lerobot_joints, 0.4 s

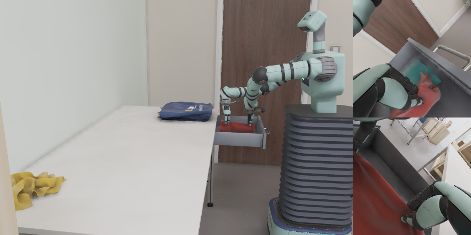R joints 50 25 -35 67 98 -88 -35, 528 -92 790, 0 -7 -100, 1 100 -7, 0, tips 14 30 104, 18 42 105, 3 42 106. L joints 90 22 -112 91 88 -11 0, 384 -90 790, 0 -7 -100, 1 100 -7, 0, tips 12 -30 105, 18 -41 105, 3 -40 106. Torso joints 256. Base. Camera 555 1966 1359, 14 -96 -25, -99 -15 0
{"right_j1.pos": 49.7, "right_j2.pos": 24.6, "right_j3.pos": -35.3, "right_j4.pos": 66.7, "right_j5.pos": 97.6, "right_j6.pos": -88.2, "right_j7.pos": -34.7, "right_grip.pos": 0, "right_thumb_x.pos": 14.0, "right_thumb_y.pos": 29.7, "right_thumb_z.pos": 104.2, "right_index_x.pos": 18.2, "right_index_y.pos": 41.9, "right_index_z.pos": 105.4, "right_middle_x.pos": 3.4, "right_middle_y.pos": 42.0, "right_middle_z.pos": 105.5, "left_j1.pos": 90.1, "left_j2.pos": 22.4, "left_j3.pos": -111.8, "left_j4.pos": 90.7, "left_j5.pos": 88.5, "left_j6.pos": -11.3, "left_j7.pos": -0.4, "left_grip.pos": 0, "left_thumb_x.pos": 12.0, "left_thumb_y.pos": -30.2, "left_thumb_z.pos": 105.2, "left_index_x.pos": 17.9, "left_index_y.pos": -40.9, "left_index_z.pos": 105.1, "left_middle_x.pos": 3.3, "left_middle_y.pos": -40.3, "left_middle_z.pos": 106.3, "t1.pos": 255.6, "forward.pos": 0.0, "left.pos": 0.0, "turn_left.pos": 0.0}

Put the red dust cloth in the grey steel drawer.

{"right_j1.pos": 50.7, "right_j2.pos": 18.7, "right_j3.pos": -37.2, "right_j4.pos": 59.5, "right_j5.pos": 91.9, "right_j6.pos": -82.8, "right_j7.pos": -38.1, "right_grip.pos": 0, "right_thumb_x.pos": 18.8, "right_thumb_y.pos": 69.9, "right_thumb_z.pos": 79.1, "right_index_x.pos": 13.6, "right_index_y.pos": 14.3, "right_index_z.pos": 87.5, "right_middle_x.pos": 4.5, "right_middle_y.pos": 27.2, "right_middle_z.pos": 96.2, "left_j1.pos": 81.5, "left_j2.pos": 26.7, "left_j3.pos": -109.2, "left_j4.pos": 89.7, "left_j5.pos": 92.4, "left_j6.pos": -11.6, "left_j7.pos": -13.8, "left_grip.pos": 0, "left_thumb_x.pos": 18.9, "left_thumb_y.pos": -73.1, "left_thumb_z.pos": 77.6, "left_index_x.pos": 14.3, "left_index_y.pos": -13.2, "left_index_z.pos": 87.8, "left_middle_x.pos": 5.1, "left_middle_y.pos": -23.8, "left_middle_z.pos": 95.4, "t1.pos": 255.1, "forward.pos": -0.1, "left.pos": -0.2, "turn_left.pos": 0.0}
